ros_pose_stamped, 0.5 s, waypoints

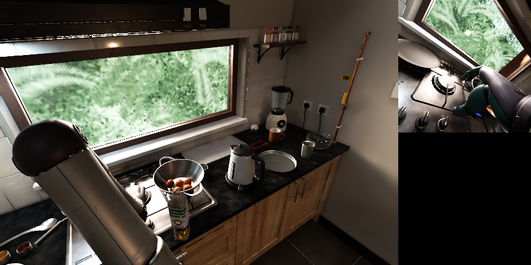R 517 -15 178, 46 -9 -88, 87 -17 47, 80, tips 15 -1 124, 24 94 126, 6 94 126, -10 40 66, -21 39 59. Base. Camera -139 25 790, 77 -44 -46, -52 -86 -5
pose: {position: {x: 0.5173, y: -0.0146, z: 0.1783}, orientation: {x: 0.749, y: 0.616, z: 0.155, w: 0.187}}
gripper: {position: 0.0800}
thumb: {thumb_x: 0.0149, thumb_y: -0.0010, thumb_z: 0.1244}
index: {index_x: 0.0238, index_y: 0.0939, index_z: 0.1257}
middle: {middle_x: 0.0062, middle_y: 0.0939, middle_z: 0.1255}
ring: {ring_x: -0.0097, ring_y: 0.0403, ring_z: 0.0657}
little: {little_x: -0.0214, little_y: 0.0392, little_z: 0.0593}
base: {forward: 0.0000, left: 0.0000, turn_left: 0.000}

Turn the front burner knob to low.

finished: true
